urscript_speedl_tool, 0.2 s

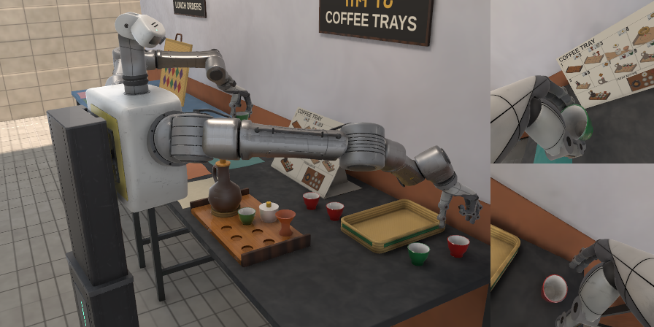R 602 701 1292, 0 100 -1, 97 0 24, 85, tips 10 1 134, 26 101 136, 7 102 136, -11 43 71. L -37 524 1915, 1 100 0, -70 1 -71, 49, tips 13 -16 134, 26 -81 135, 7 -83 135, -11 -47 60. Base. Camera 828, -1 36 93, 100 4 0

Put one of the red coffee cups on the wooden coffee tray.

speedl(in_tool([0.017, 0.051, 0.104, 0.00, 0.00, 0.00]), a=5) # right
rq_move(47) # right
set_thumb([0.000, 0.000, 0.000]) # right
set_index([0.000, 0.000, 0.000]) # right
set_middle([0.000, 0.000, 0.000]) # right
set_ring([0.000, 0.000, 0.000]) # right
speedl(in_tool([0.000, 0.000, 0.000, 0.00, 0.00, 0.00]), a=5) # left
rq_move(170) # left
set_thumb([0.000, 0.000, 0.000]) # left
set_index([0.000, 0.000, 0.000]) # left
set_middle([0.000, 0.000, 0.000]) # left
set_ring([0.000, 0.000, 0.000]) # left
set_base([0.000, 0.000, 0.00])
